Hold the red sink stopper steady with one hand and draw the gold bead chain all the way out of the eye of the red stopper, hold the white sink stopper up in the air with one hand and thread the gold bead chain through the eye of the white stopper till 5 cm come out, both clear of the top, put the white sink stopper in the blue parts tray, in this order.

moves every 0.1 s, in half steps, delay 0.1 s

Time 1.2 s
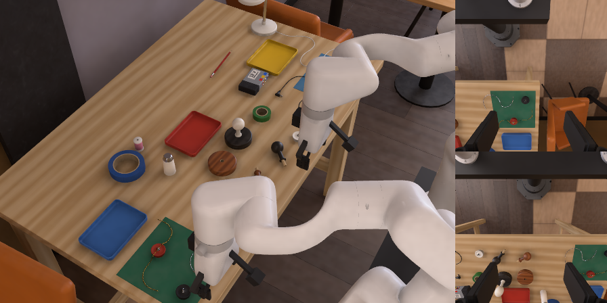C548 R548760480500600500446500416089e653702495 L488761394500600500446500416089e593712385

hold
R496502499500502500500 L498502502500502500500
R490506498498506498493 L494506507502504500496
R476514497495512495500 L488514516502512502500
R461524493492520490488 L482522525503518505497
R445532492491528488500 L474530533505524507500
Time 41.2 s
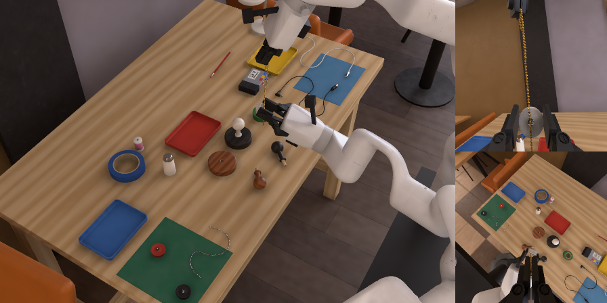C548 R517712516455589495488500599002e639704499 L520753516413466535534510594035e624770406

hold
R500504500
hold
hold
hold
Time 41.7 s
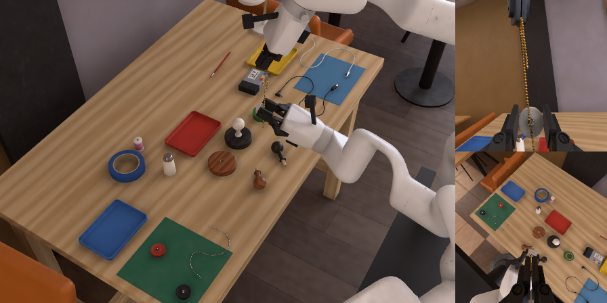C548 R517714516455589495488500599002e640704499 L520753516413466535534511594035e624770406

hold
hold
hold
hold
hold
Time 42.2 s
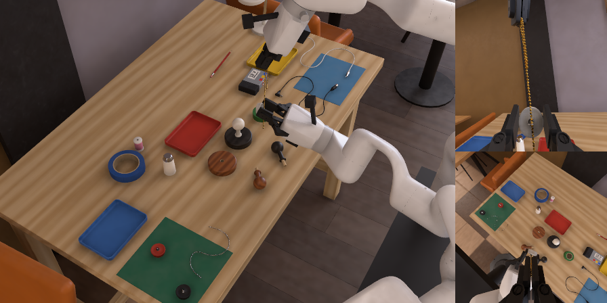C548 R517714516455589495488500599002e640704499 L520753516413466535534510594035e624770406

hold
hold
hold
hold
hold
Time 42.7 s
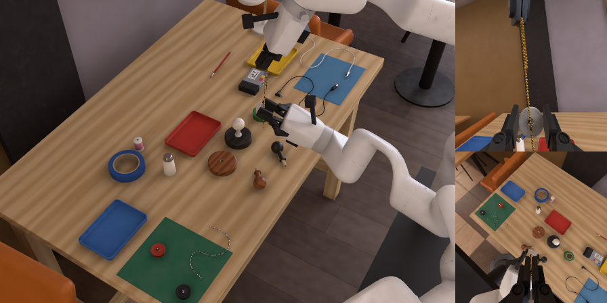C548 R517714516455589495488500599002e640704499 L520753516413466535534510594035e624770406

hold
hold
hold
hold
hold
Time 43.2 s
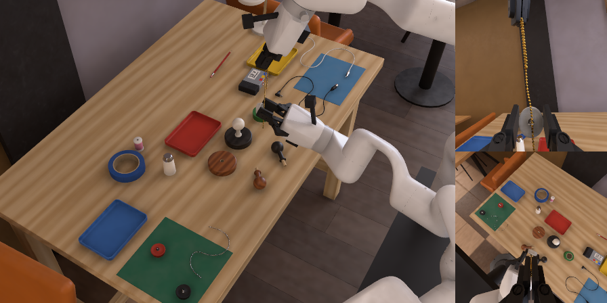C548 R517714516455589495488500599002e640704499 L520753516413466535534510594035e624770406

hold
hold
hold
hold
hold
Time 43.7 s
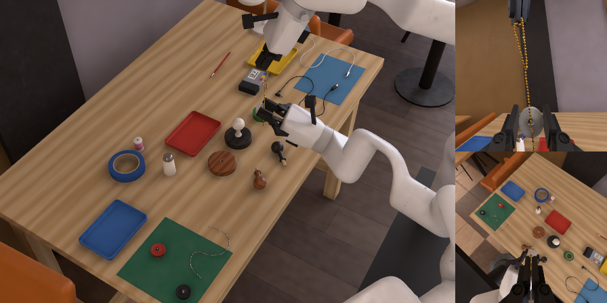C548 R517714516455589495488500599002e640704499 L520753516413466535534510594035e624770406

hold
hold
hold
hold
hold
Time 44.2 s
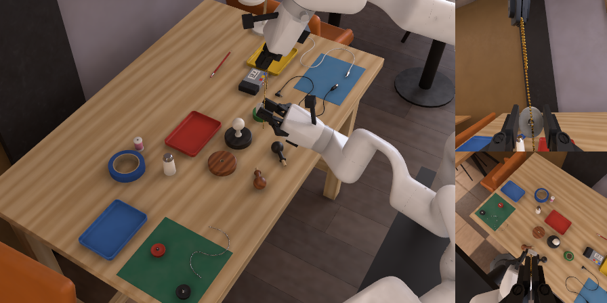C548 R517714516455589495488500599002e640704499 L520753516413466535534510594035e624770406

hold
hold
hold
hold
hold
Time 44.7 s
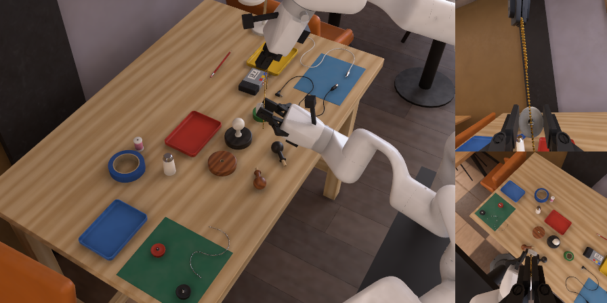C548 R517714516455589495488500599002e640704499 L520753516413466535534510594035e624770406

hold
hold
hold
hold
hold
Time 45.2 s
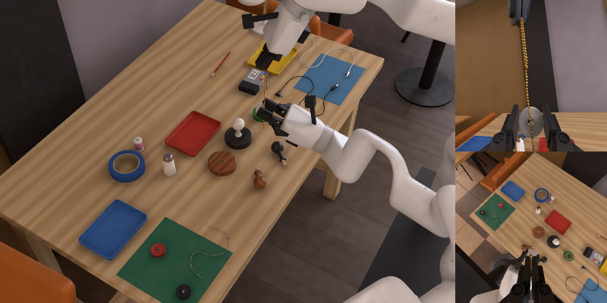C548 R517714516455589495488500599002e640704499 L520753516413466535534510594035e624770406

hold
hold
hold
hold
hold
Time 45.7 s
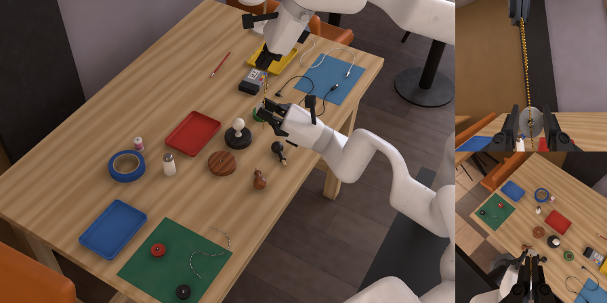C548 R517714516455589495488500599002e640704499 L520753516413466535534510594035e624770406

hold
hold
hold
hold
hold
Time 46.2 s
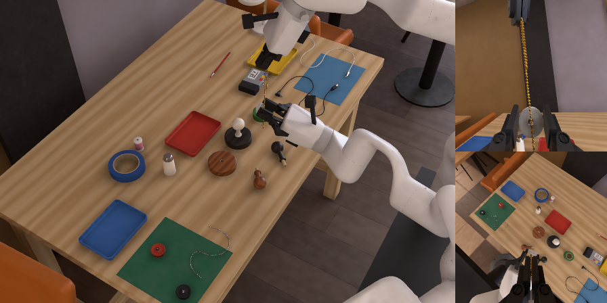C548 R517714516455589495488500599002e640704499 L520753516413466535534510594035e624770406

hold
hold
hold
hold
hold
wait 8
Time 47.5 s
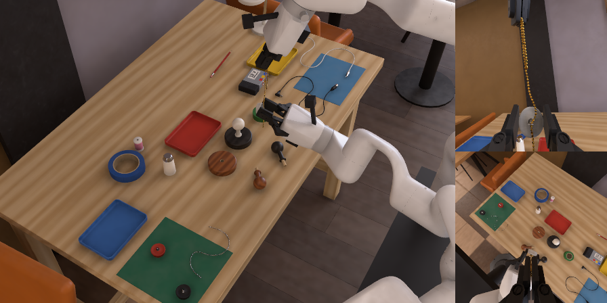C548 R517714516455589495488500599002e640704499 L520753516413466535534510594035e624770406

hold
hold
hold
hold
R496500499 L497500497498500498500
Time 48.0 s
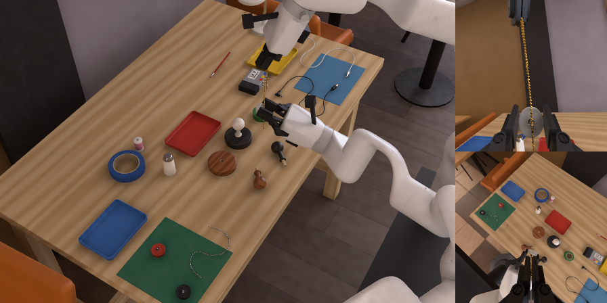C548 R517714516455589495488500599002e640704499 L520753516413466535534510594035e624770406

R490500500500500502500 L491498496499500496500
R477500501499500504500 L480496489496500489500
R468498505499500506500 L471494485494500482500
R454498506498500508500 L458492476491500475500
R443500506500500510500 L451492472491500469500
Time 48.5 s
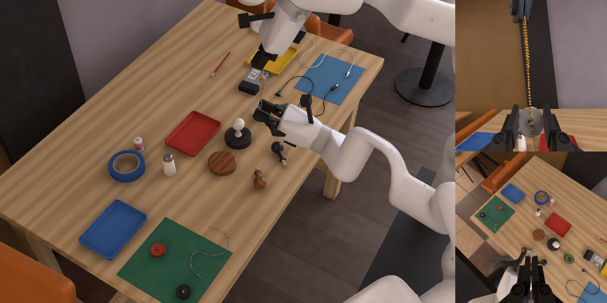C548 R514714516453588494488500599002e637705499 L516753514411473536534510593035e623766405

R433502507499500512500 L442492466488502464500
R429504504499500514500e452518495 L437490463487502460500
R427508504499500514500 L435492463487504460500
R428514502499500514500 L437494463487504460500
R427516504499500514500 L437496463485504460500
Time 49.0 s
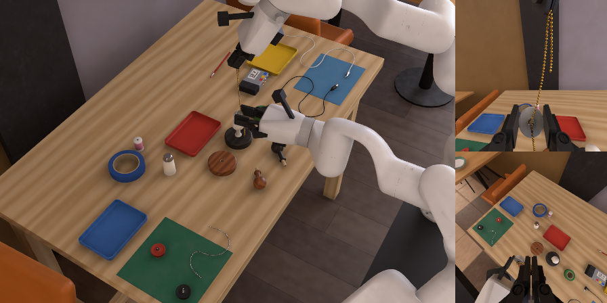C548 R499715518445584493488500599002e626709499 L503751507408503538538509592035e616741402

R430520503497500514500 L435496463485504460500
R433524499499500514500 L436498465485506460500
R435528498499500514500 L436500465487508460500
R437534498499500514500 L437502463485510460500
R441538497497500514500 L437508463484510462500
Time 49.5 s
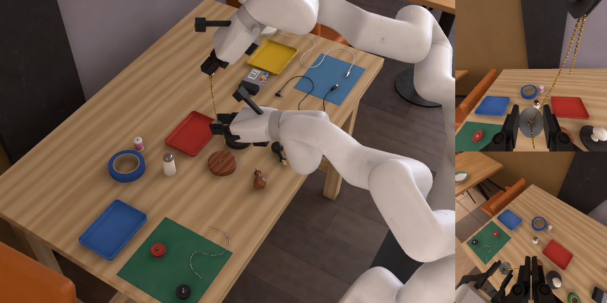C548 R482720518437577492488500599002e616714500 L488750498416537539545507589035e591714390

R445542492497500514500 L438506465484512462500
R447544488499500514500 L442508466484512463500
R450550487499500514500 L439506464484514463500
R453554483499500514500 L439512462481516465500
R455554480499500514500 L437520463481520467500
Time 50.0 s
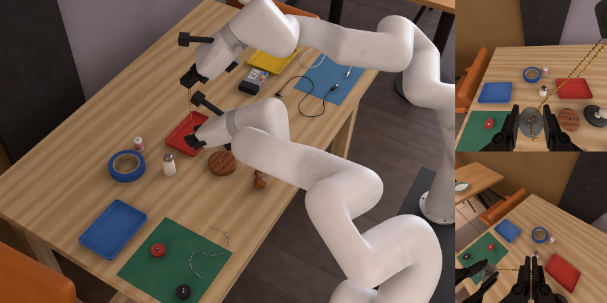C548 R469730516429570491488500599002e611718499 L473752490435566538554504584035e566706379

R457558474499500514500 L435524463482522471500
R458560470499500514500 L433532462485524476500
R458558466498500516500 L431534460488528481500
R460556458498500516500 L428540457491532486500
R464560453496500516500 L426546455494534490500
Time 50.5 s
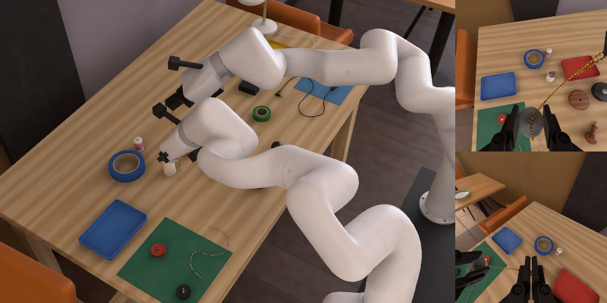C548 R458743510421561490487500599002e607721497 L457758481460584537570502572035e559709386

R466560449498500516500 L426552455497536495500
R468560450498502516500 L428556455498538498500e442520511
R471558446498502516500 L430560457500538500500
R474562445499500514500 L432562458500540500500e440532519
R475566445499500514500 L436566459500542500500e442542530
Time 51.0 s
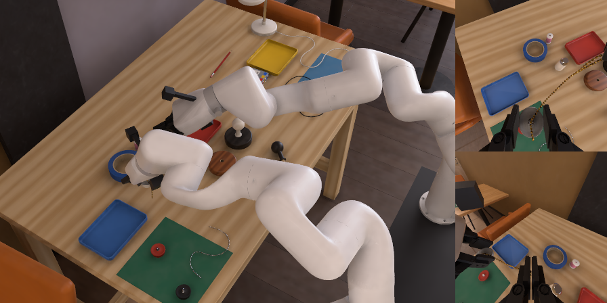C548 R450757498414550489488500599002e601727494 L440770471476587543588500548035e546714391

R475566449497500514500 L439566462502542500500e437548527
R473568449497500512500 L441568462502542500500e431554523
R471568448499500512500 L443566462502542500500e426562520
R468568452499500512500 L448568468500542500500e424574518
R464570459499500512500 L450568468500542500500e420582509
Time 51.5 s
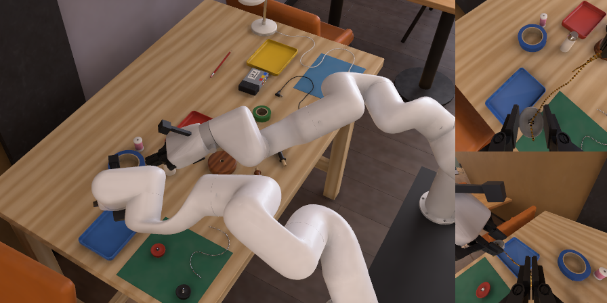C548 R444773485410541488487500599002e593737493 L425786462493587549599500515035e530726397

R462566467497500512500 L453566471500540500500
R463560471498500510500 L459560474500536500500
R468550476498500508500 L466552478500530500500e433578479
R475536482501500506500 L475538484502524500500e446570477
R482526488501500506500 L484526490502516500500e461554481
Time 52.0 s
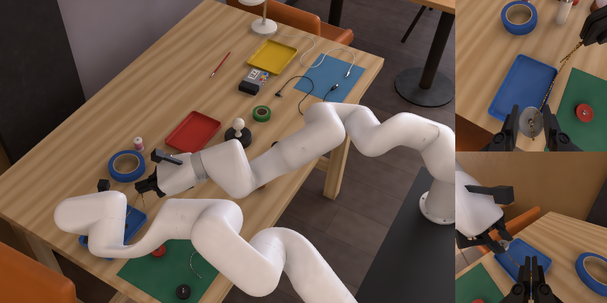C548 R435789477407534488488500599002e585757490 L415801455508587549599500483035e512745396

R490518490 L490518491500510500500e475538484
R495508495 L495508497
hold
hold
hold
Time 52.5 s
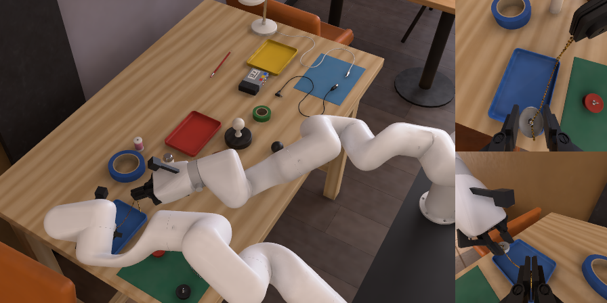C548 R433792475406531488488500599002e583765488 L412805454512587548597500475035e506753393

hold
hold
hold
hold
hold
